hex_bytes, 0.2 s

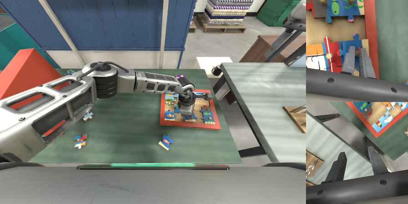R 401 192 300, 0 100 -1, -81 0 58, 44. L 201 492 236, 38 91 -16, -38 0 -93, 10. Base. Head 0 57. Camera 538, 0 84 55, 100 0 0

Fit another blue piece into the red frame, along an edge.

80080080080080080098C7EB80282A800800800FF1800800800800800
